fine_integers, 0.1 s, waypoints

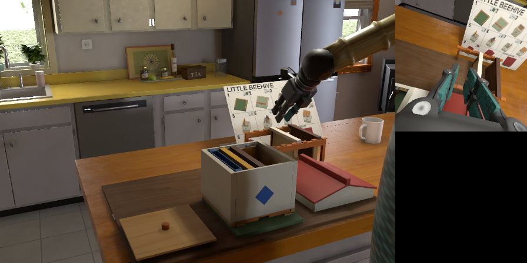R 792 -167 244, 67 0 -75, 0 -100 0, 22. Base. Camera -205 550 567, 88 -37 -30, -39 -92 -1
79167,-16725,24443,-29336,56,-11213,2180,0,0,0

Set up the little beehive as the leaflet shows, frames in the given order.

81852,-21411,24411,-29313,79,-11371,2181,40,1,-2
